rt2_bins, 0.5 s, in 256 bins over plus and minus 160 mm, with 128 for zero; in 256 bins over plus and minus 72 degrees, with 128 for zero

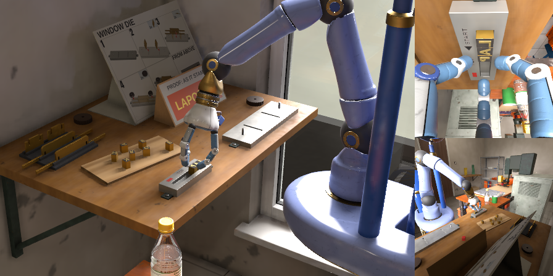R 380 299 53, -5 43 -90, -91 36 22, 34, tips 0 -26 147, 21 12 147, -21 12 147. Base. Camera -629 1480 911, 56 -69 -45, -77 -64 2

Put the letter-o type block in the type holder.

0 190 128 150 111 126 167 195 128 129 128 128 128 128 128 128 128 128 128 128
